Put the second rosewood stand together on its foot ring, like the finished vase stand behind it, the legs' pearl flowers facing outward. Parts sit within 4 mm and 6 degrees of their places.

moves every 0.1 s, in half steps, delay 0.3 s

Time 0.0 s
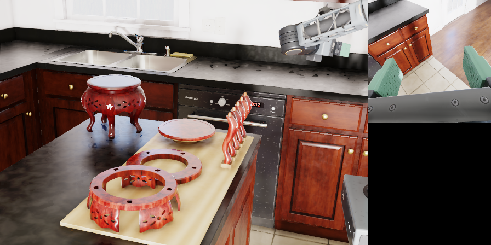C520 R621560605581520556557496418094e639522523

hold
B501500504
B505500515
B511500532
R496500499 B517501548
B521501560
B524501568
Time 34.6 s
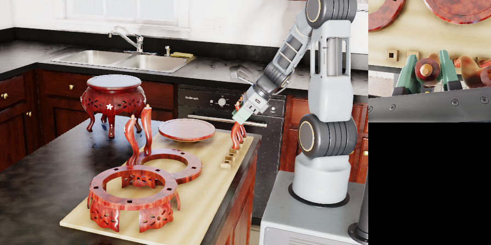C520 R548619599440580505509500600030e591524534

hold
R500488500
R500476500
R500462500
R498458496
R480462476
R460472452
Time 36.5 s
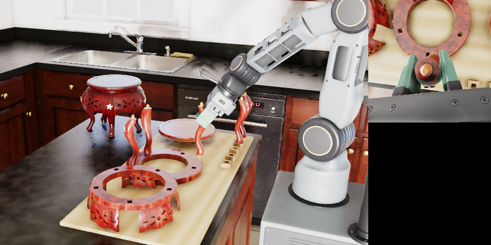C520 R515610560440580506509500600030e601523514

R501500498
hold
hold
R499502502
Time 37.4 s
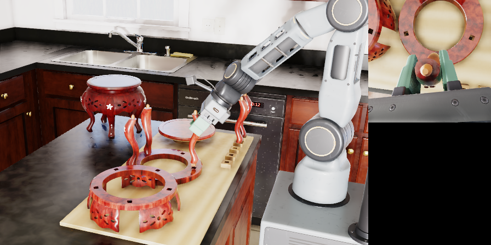C520 R512614557440580505509500600030e598522517

R500514500
R500512500
R500508500
hold
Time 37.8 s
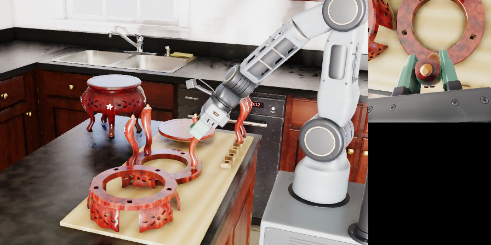C520 R512617557440580505509500600030e596522519

hold
R500502500501500498516
hold
hold
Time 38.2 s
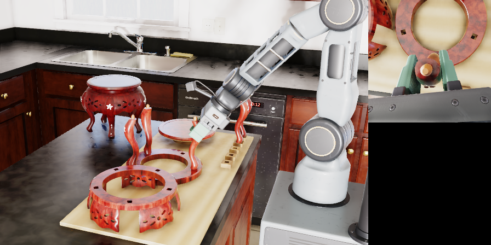C520 R512618557440580505509500600030e595522519

hold
hold
hold
R502496501
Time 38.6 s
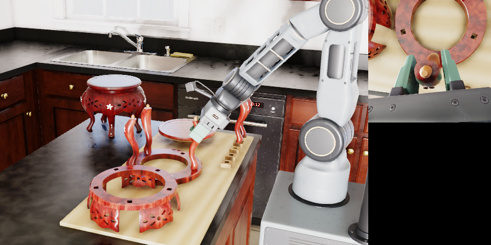C520 R512618557441580506509500600039e595522519

R510478500
R519458497
R528442495
R533436501
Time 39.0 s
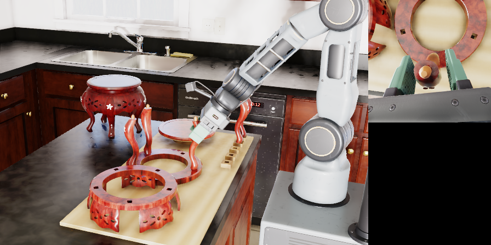C520 R512618557441580506509499600046e595522519

R541446521500506500500
R552462544500512500500
R559474566500518500500
R564480579500520500500
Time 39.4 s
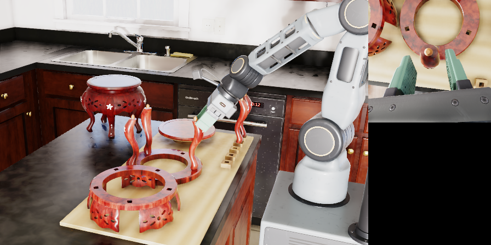C520 R518607557440580506509499600046e606523512

R570486585500520500500
R570488588500520500500
R568490587502520501500
R567492589502522501500
